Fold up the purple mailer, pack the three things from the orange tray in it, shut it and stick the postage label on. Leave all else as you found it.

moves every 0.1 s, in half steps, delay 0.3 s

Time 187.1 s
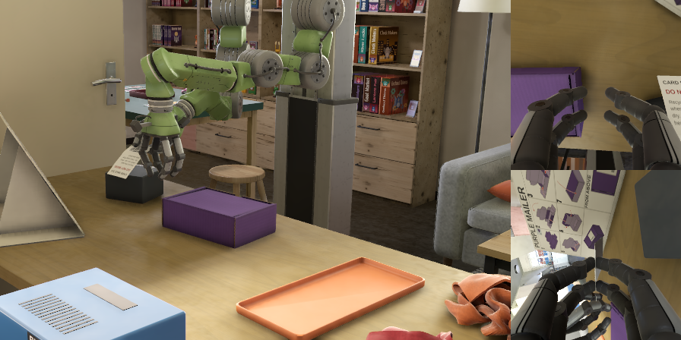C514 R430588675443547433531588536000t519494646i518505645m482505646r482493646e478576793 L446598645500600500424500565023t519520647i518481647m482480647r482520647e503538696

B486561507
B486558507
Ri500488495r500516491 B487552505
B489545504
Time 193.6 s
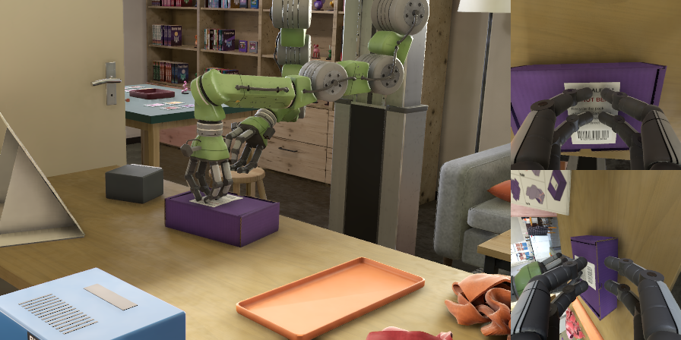C514 R486597674450559436536581546022t519481647i518519647m482519647r482481647e529574788 L473608630498600500422499562010t518513644i518488643m482489643r482511643e541543667

hold
R498502494
R495504493
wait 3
L506514500
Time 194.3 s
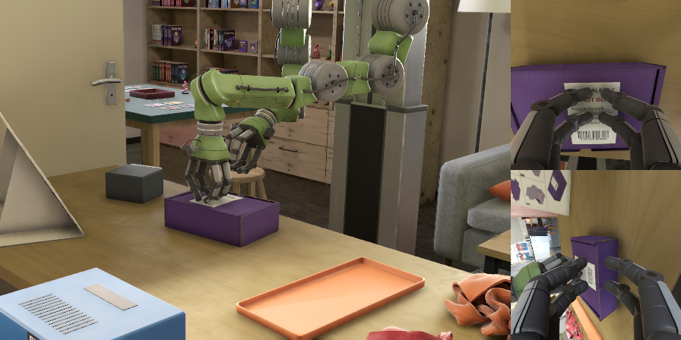C514 R486598674450559437536581546022t519481647i518519647m482519647r482481647e529574788 L473608630498600500422499562010t518513644i518488643m482489643r482511643e541543667

L507502501
L507488501
L508476503
L511472511500498500500m500498501
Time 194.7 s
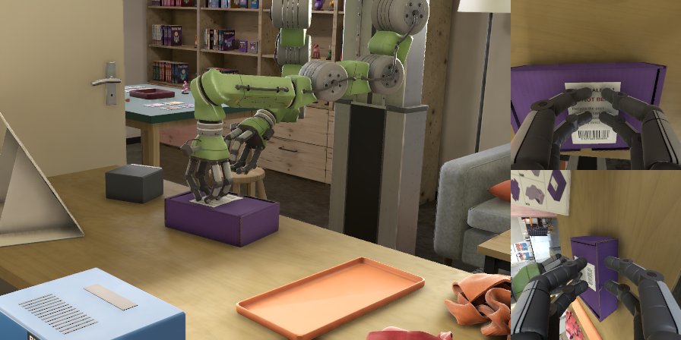C514 R486598673450559437537581546022t519481647i518519647m482519647r482481647e529574788 L473608630499600500422499562012t518515644i518486644m482487644r482514644e541542667

L519480525500496500500t500501500i500498501m500498501r500502501
L531490539500496500500
L537500547500494500500
L529512538
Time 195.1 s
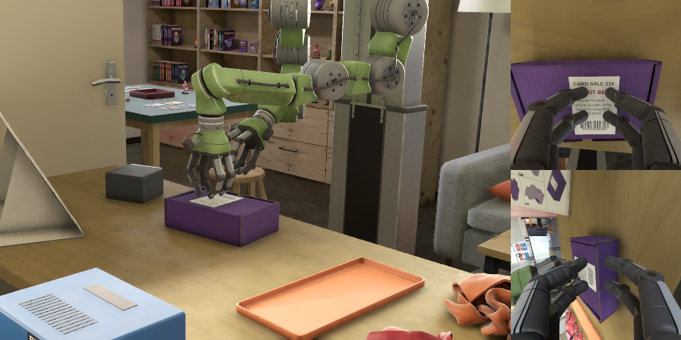C514 R485598673450559437537581546022t519481647i518519647m482519647r482481647e529574788 L475604632499600500421499562022t518519646i518482646m482481646r482518646e543541668

L517524521499496498500
L508530508
L503532503
L501520502
